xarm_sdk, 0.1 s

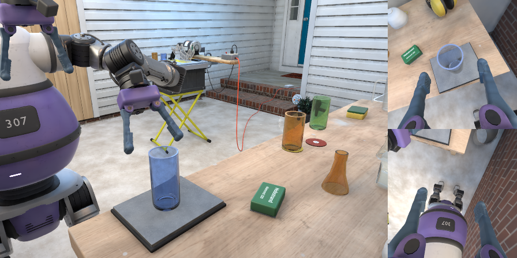R 444 33 1178, 0 0 -100, 0 -100 0, 100. L 609 192 1030, 64 -8 -76, -13 -99 0, 99. Camera 1073 -84 1258, -72 60 -36, 64 76 -2
right.set_servo_cartesian([443.7, 33.0, 1178.0, -179.9, 0.0, 0.0])
right.set_gripper_position(850)
left.set_servo_cartesian([609.1, 192.1, 1029.6, -179.8, -40.3, -7.4])
left.set_gripper_position(846)

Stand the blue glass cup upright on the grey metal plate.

right.set_servo_cartesian([443.6, 33.1, 1178.0, -179.9, 0.0, 0.0])
left.set_servo_cartesian([580.3, 195.8, 1065.1, -179.8, -40.1, -7.3])
